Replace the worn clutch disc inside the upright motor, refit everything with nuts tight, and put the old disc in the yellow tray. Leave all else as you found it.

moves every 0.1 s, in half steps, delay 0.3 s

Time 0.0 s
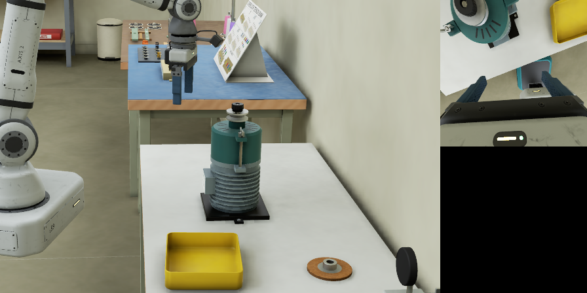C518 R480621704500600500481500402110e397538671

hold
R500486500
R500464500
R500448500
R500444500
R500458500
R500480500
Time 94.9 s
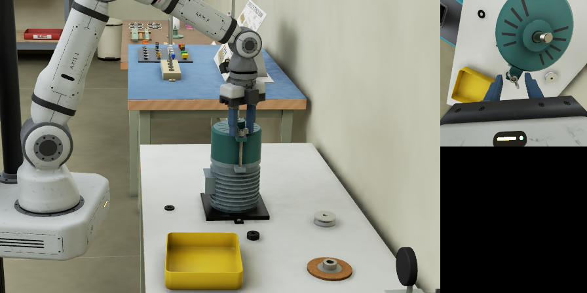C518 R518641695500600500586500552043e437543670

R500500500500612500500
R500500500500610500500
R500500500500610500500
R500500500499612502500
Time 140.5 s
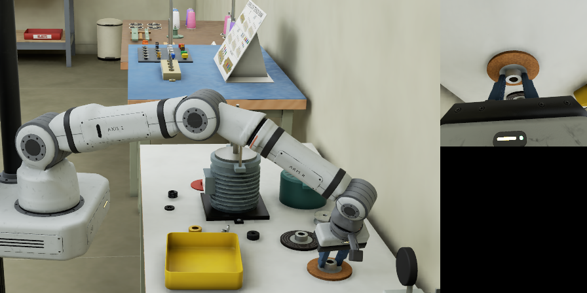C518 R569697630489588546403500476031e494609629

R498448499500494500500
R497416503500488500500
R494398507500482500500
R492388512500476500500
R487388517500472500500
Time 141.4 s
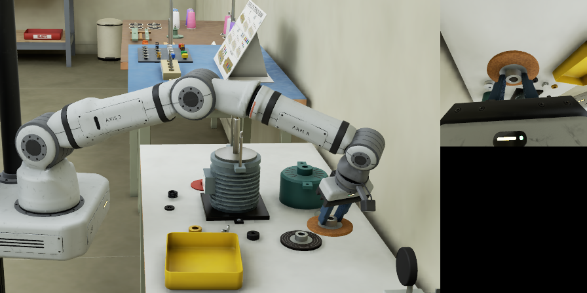C518 R567668633480588542410500456031e492599633

R464406552502464501500
R463412558502464501500
R457418565500464500500
R454424572500464500500
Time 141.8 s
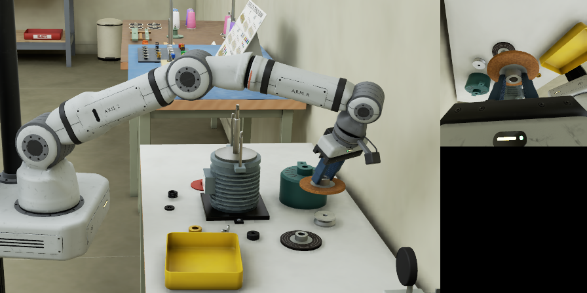C518 R562646642471589536423500436031e489590639

R451434578499462502500
R448440581499462502500
R445448584500464500500
R444454586500464500500
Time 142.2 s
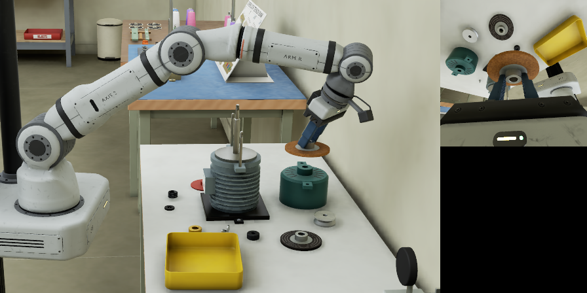C518 R552629657461588526445500417031e482576651

R444462588500464500500
R443470592502466501500
R440476593502466501500
R440482593500468500500
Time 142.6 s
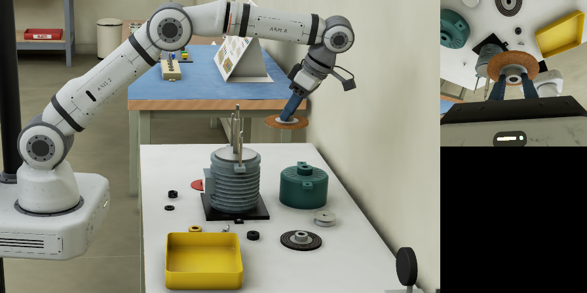C518 R542620673456588516466500406031e475567660

R442490596499470502500
R440498595499472502500
R441508591500474500500
R444516588500476500500
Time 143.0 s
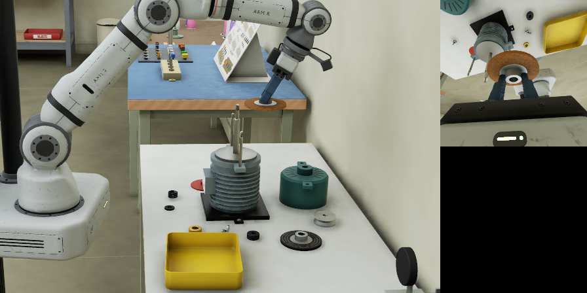C518 R529616692454588505489500401031e466560670

R456522568502482501500
R472528546502488501500
R486520521502494501500
hold
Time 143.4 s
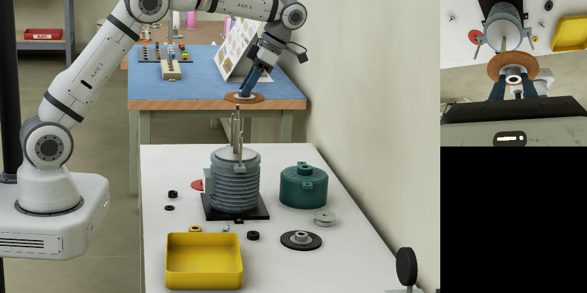C518 R516619712453588495509499400031e458555681

hold
hold
R500498500
R500502500
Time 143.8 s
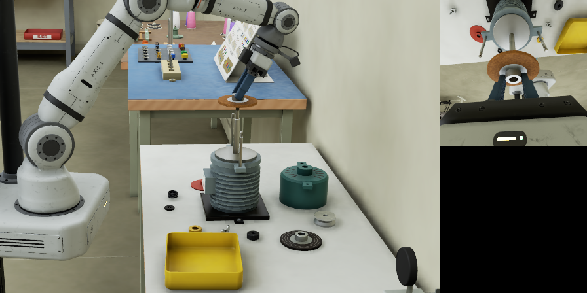C518 R514622715453588495512500401031e457555682

R500520500
R500538500
R500550500
R500550500
R500538500
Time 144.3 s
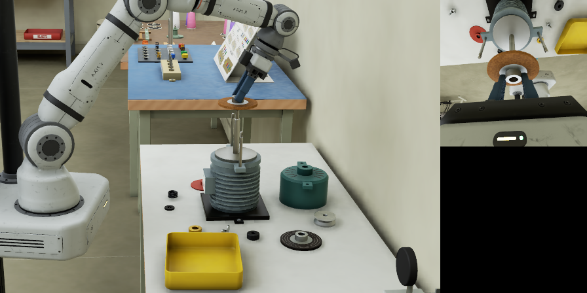C518 R514624715453588495512500401031e458556682

R500524500
R500510500
hold
hold
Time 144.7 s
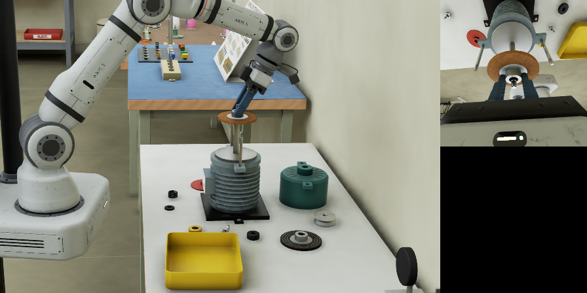C518 R515633715453588495512500401031e459557683

hold
R500522500
R500546500
R500566500
R500570500
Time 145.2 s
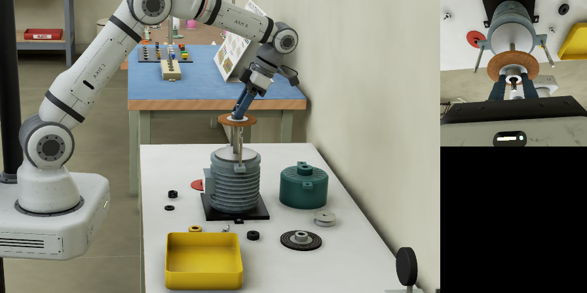C518 R515634715453588495512500401031e460557683

R500570500
R500564500
R500546500
R500528500
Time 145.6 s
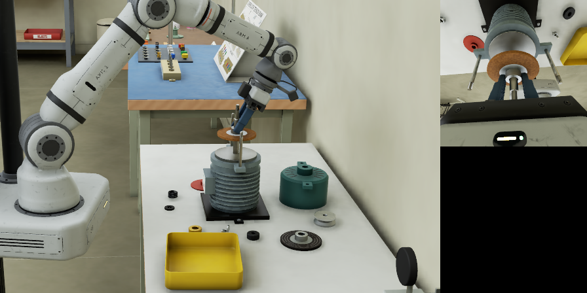C518 R515648715453588495512500401031e464561685

R500512500
R500504500
hold
hold
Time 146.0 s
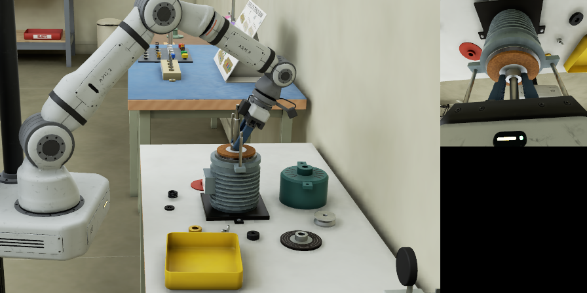C518 R515657715453588495512500401031e466563686

R500502500500500500515
hold
hold
hold
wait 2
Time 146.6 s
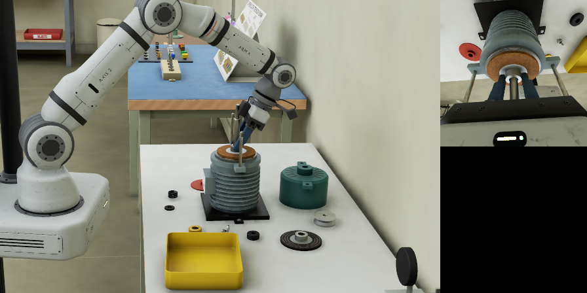C518 R515657715453588495512500401037e466563686

R500486500
R498462499
R498432499
R500408500
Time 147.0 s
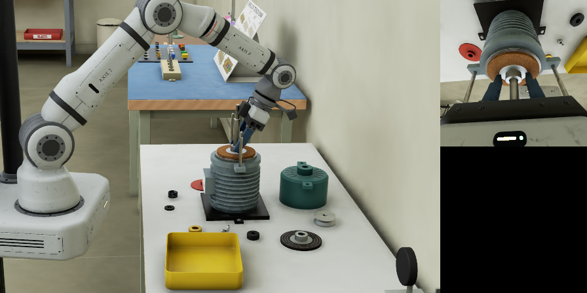C518 R515657715453588495512500401046e466563686

R502392501
R500388500
R497396503500498500497
R493414509500494500500
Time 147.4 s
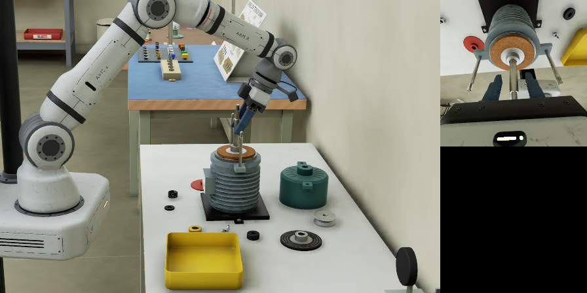C518 R515642715453588495512500401046e462559684

R483438531500486500500
R468462560499474502500
R458486584499464502500
R452510595500458500500
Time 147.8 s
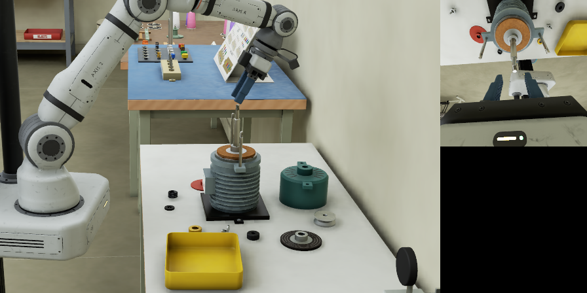C518 R514622716454589494514500401043e457556683

R453532593500452500500
R454552589500448500500
R461568578500446500500
R467584565500444500500
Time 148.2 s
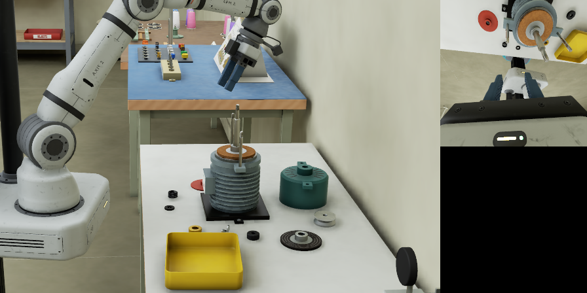C518 R505621733457588481540500408043e454556692

R473594551500442500500
R481604538500442500500
R488608526502442501500
R494612513502444501500
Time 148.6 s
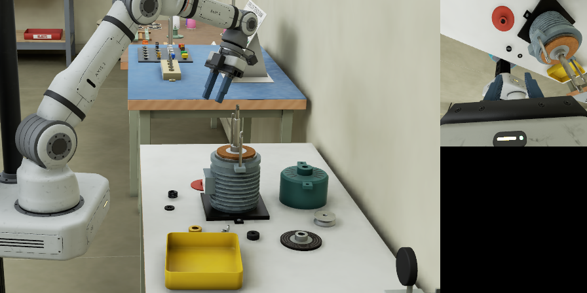C518 R497636749468588466572500431043e452561705

R498612506500446500500
R499612502501448498500
R500612500501452498500
R501612498502456499500
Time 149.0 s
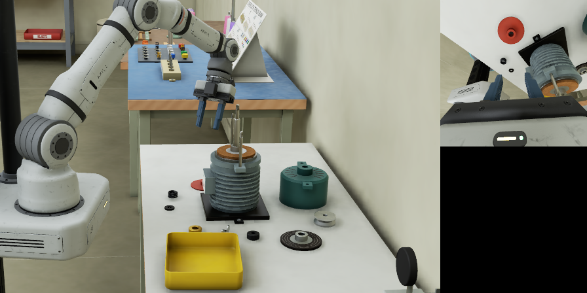C518 R495658753483588456594501466043e450567714

R502600501502462501500
R500580500500472500500
R500550500500484500500
R500522500
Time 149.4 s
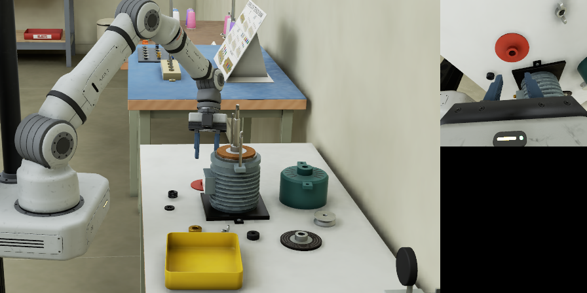C518 R495682753499588453600500499043e451573721

hold
hold
hold
R500518500
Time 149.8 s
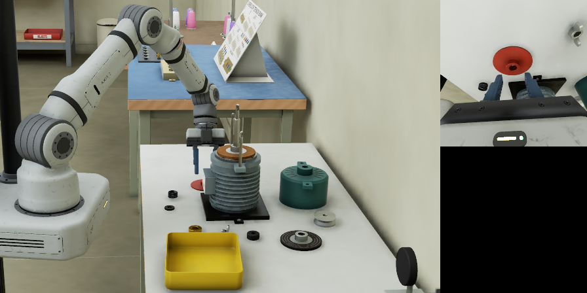C518 R495691753504588453600501510043e452578725

R500536500
R500538500500502500500
R500526500501504498475
R500512500501502498500
R499504502500498500500
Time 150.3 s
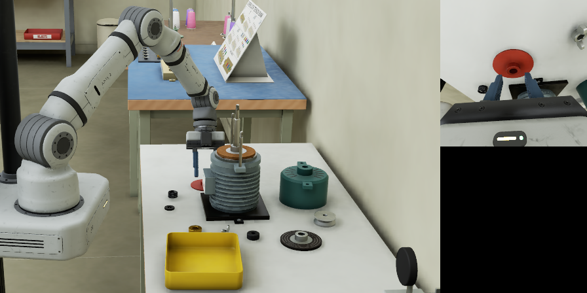C518 R495694753504588453600501509043e452580726

R500500500500496500500
hold
hold
hold
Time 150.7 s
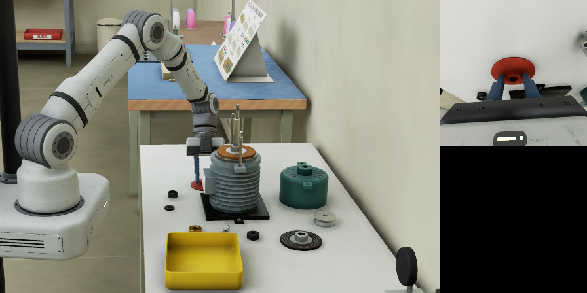C518 R495698753504588453600500508032e453582727

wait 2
R500476500500502500500
R500450500500508500500
R500418500500518500500
R500400500500528500500
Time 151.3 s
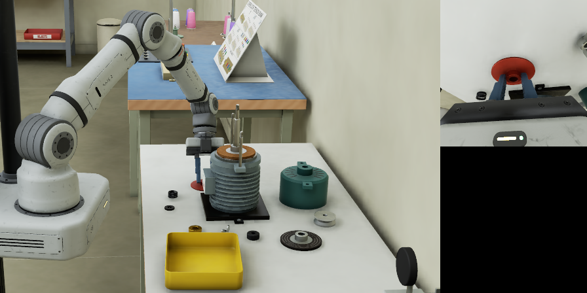C518 R495698753505588453600500509030e453582727

R499388502500536500500
R498388499500540500500
R498388499499544502500
R500388500499548502500
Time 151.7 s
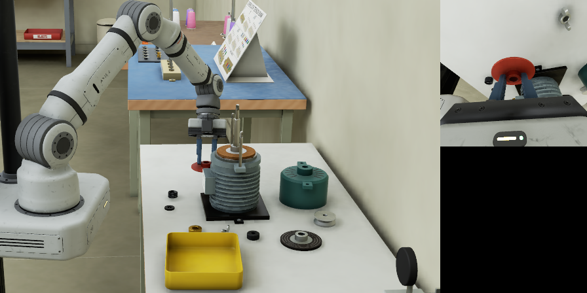C518 R495681753498588453600500495030e451575722

R500388500500550500500
R500390500498550499500
R502390492500550500500
R509392484499552502500
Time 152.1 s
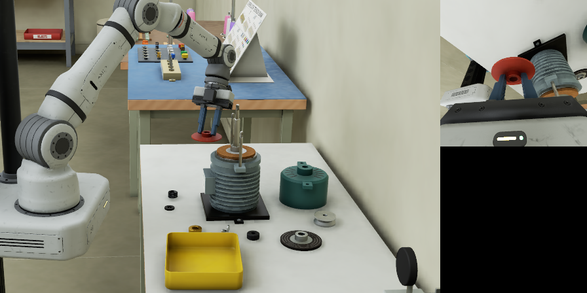C518 R495655754481588458591500459030e450566714

R516398467500552500500
R524406453500552500500
R531420436500550500500
R538434424499550502500
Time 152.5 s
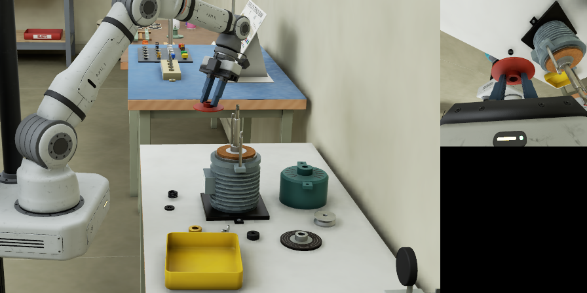C518 R496635751468588466573500432030e451563708

R546454413499546502500
R547470407500544500500
R548490405498540499500
R544506411498536499500
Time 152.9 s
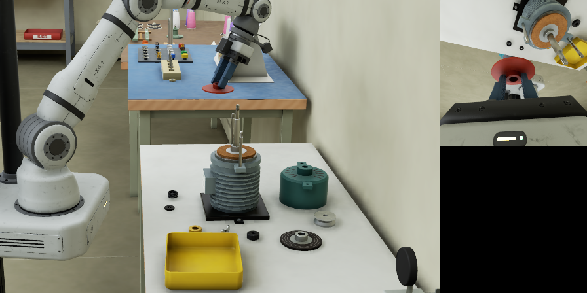C518 R503620738457588480544501410030e453558697

R536524433500526500500
R523530457500518500500
R510522480
hold
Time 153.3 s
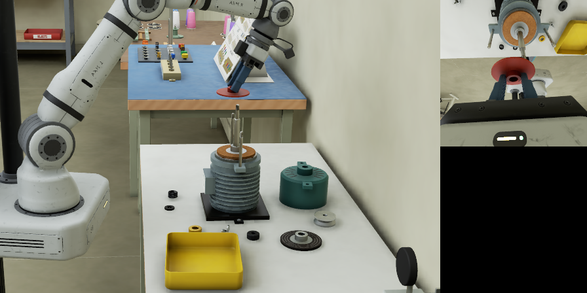C518 R513619719454588492517500401030e456555686

hold
hold
R498522499
R498546501
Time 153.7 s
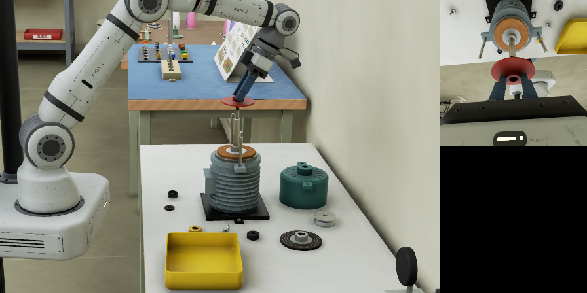C518 R515623715453588495512500401030e458556683

R499564502
R500568500
R500570500
R500570500
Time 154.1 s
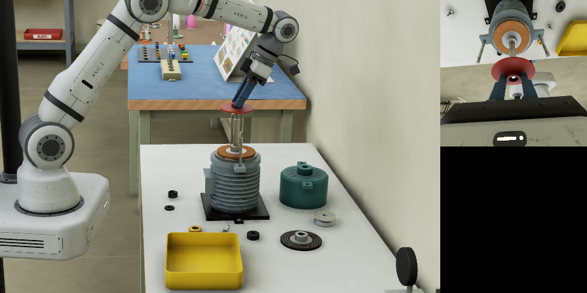C518 R515631715453588494512500401030e459557683

R499568502
R498562499
R498546499
R498530499
